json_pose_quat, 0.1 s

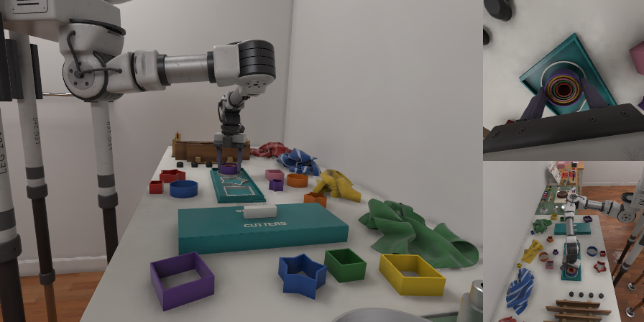R 453 393 38, 0 0 -100, 100 0 0, 63. Base. Camera 716 -567 272, -22 95 -21, 97 23 4
{"arm": {"position": [0.453, 0.393, 0.038], "rotation": [0.000, 0.707, 0.707, 0.000], "gripper": 0.063}, "base": [0.000, 0.000, 0.000]}

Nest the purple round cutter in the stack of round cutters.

{"arm": {"position": [0.453, 0.393, 0.032], "gripper": 0.060}}
